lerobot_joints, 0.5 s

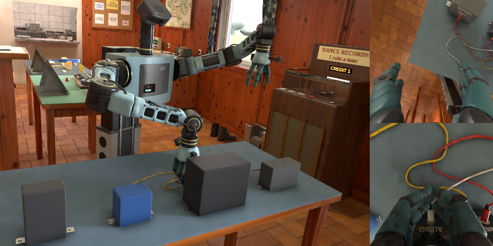R joints 85 48 -100 97 86 -78 -17, 479 -210 46, -3 1 -100, 40 92 -1, 0, tips 19 -4 132, 19 7 132, -19 8 132, -19 -10 132. L joints 113 49 -83 83 -77 116 -52, 485 279 359, 0 0 -100, 0 -100 0, 112, tips 19 66 131, 19 -66 131, -19 -66 131, -19 66 131. Torso joints 724. Base. Camera 1074 -1051 571, -56 77 -29, 79 61 9
{"right_j1.pos": 84.6, "right_j2.pos": 47.7, "right_j3.pos": -99.6, "right_j4.pos": 96.6, "right_j5.pos": 86.4, "right_j6.pos": -77.8, "right_j7.pos": -16.9, "right_grip.pos": 0, "right_thumb_x.pos": 18.6, "right_thumb_y.pos": -3.9, "right_thumb_z.pos": 131.6, "right_index_x.pos": 18.6, "right_index_y.pos": 6.9, "right_index_z.pos": 132.4, "right_middle_x.pos": -18.6, "right_middle_y.pos": 7.5, "right_middle_z.pos": 132.3, "right_ring_x.pos": -18.6, "right_ring_y.pos": -10.2, "right_ring_z.pos": 132.1, "left_j1.pos": 112.8, "left_j2.pos": 48.8, "left_j3.pos": -82.9, "left_j4.pos": 83.1, "left_j5.pos": -76.9, "left_j6.pos": 115.5, "left_j7.pos": -51.8, "left_grip.pos": 100, "left_thumb_x.pos": 18.6, "left_thumb_y.pos": 66.1, "left_thumb_z.pos": 131.0, "left_index_x.pos": 18.6, "left_index_y.pos": -66.1, "left_index_z.pos": 131.0, "left_middle_x.pos": -18.6, "left_middle_y.pos": -66.1, "left_middle_z.pos": 131.0, "left_ring_x.pos": -18.6, "left_ring_y.pos": 66.1, "left_ring_z.pos": 131.0, "t1.pos": 724.0, "forward.pos": 0.0, "left.pos": 0.0, "turn_left.pos": 0.0}

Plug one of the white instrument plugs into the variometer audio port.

{"right_j1.pos": 84.9, "right_j2.pos": 46.5, "right_j3.pos": -100.3, "right_j4.pos": 93.1, "right_j5.pos": 87.2, "right_j6.pos": -77.0, "right_j7.pos": -19.1, "right_grip.pos": 0, "right_thumb_x.pos": 18.6, "right_thumb_y.pos": 6.3, "right_thumb_z.pos": 126.2, "right_index_x.pos": 18.6, "right_index_y.pos": -9.7, "right_index_z.pos": 123.8, "right_middle_x.pos": -18.6, "right_middle_y.pos": -9.2, "right_middle_z.pos": 123.7, "right_ring_x.pos": -18.6, "right_ring_y.pos": 7.1, "right_ring_z.pos": 124.3, "left_j1.pos": 112.5, "left_j2.pos": 48.4, "left_j3.pos": -83.1, "left_j4.pos": 82.5, "left_j5.pos": -77.1, "left_j6.pos": 115.3, "left_j7.pos": -52.1, "left_grip.pos": 100, "left_thumb_x.pos": 18.6, "left_thumb_y.pos": 66.1, "left_thumb_z.pos": 131.0, "left_index_x.pos": 18.6, "left_index_y.pos": -66.1, "left_index_z.pos": 131.0, "left_middle_x.pos": -18.6, "left_middle_y.pos": -66.1, "left_middle_z.pos": 131.0, "left_ring_x.pos": -18.6, "left_ring_y.pos": 66.1, "left_ring_z.pos": 131.0, "t1.pos": 725.5, "forward.pos": 0.1, "left.pos": -0.1, "turn_left.pos": 0.0}
